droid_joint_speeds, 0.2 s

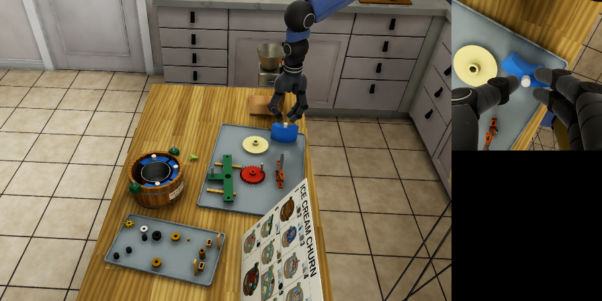R joints 112 71 -128 118 -71 -2 -70, 586 -496 115, 0 1 -100, -90 -43 0, 18, tips 0 -21 177, 15 19 178, -15 19 178. Torso joints 869. Base. Camera 581 627 947, 14 -73 -67, -98 -20 1

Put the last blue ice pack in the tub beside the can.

[-0.10, -0.02, -0.01, -0.03, 0.08, -0.06, 0.01, 0.84, 0.000, -0.005, 0.000, 0.000, 0.007, 0.002, 0.000, 0.005, 0.000, 0.000, 0.000, 0.000, 0.00]
